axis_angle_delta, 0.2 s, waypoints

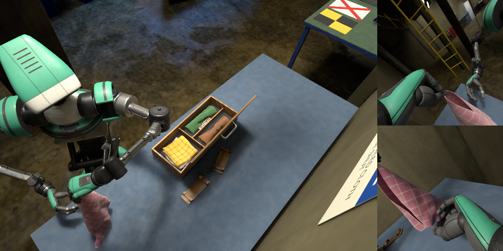R 425 -20 926, 16 96 -24, 99 -16 1, 27, tips 15 26 125, 21 68 125, 4 67 125, -13 68 121, -28 71 110. L 490 78 1178, 1 -34 -94, -4 94 -34, 0, tips 13 -47 123, 23 -47 125, 4 -46 125, -12 -47 122, -27 -49 109. Base. Camera 884 379 2069, -55 15 -82, 24 97 2

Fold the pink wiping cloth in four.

right position: -0.5 1.8 -0.4; rotation: 0.00 0.01 -1.00 2.5; thumb: 0.0 0.0 0.0; index: 0.0 0.0 0.0; middle: 0.0 0.1 0.0; little: 0.0 0.0 0.0
left position: 0.0 0.0 0.1; thumb: 0.4 -1.5 -0.6; index: -0.3 1.1 -0.4; middle: 0.1 0.5 -0.2; ring: 0.0 -0.1 0.0; little: 0.0 0.0 0.0
